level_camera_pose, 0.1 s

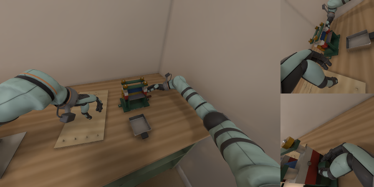R 66 392 514, -87 26 -43, -28 46 84, 14, tips 13 25 104, 21 50 106, 6 53 105. L -174 313 250, 0 100 0, -44 0 -90, 30, tips 12 -18 105, 20 -61 105, 5 -61 105. Base. Camera 475, 3 63 78, 100 -4 0
R517598378413526457472546584014t500500500i500500500m500500500 L456578312500600500456500410030t500500500i500500500m500500500 B500500500

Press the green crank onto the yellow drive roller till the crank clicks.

R516598378414528457473546585000t501517494i498490496m499493497 Lt500499500
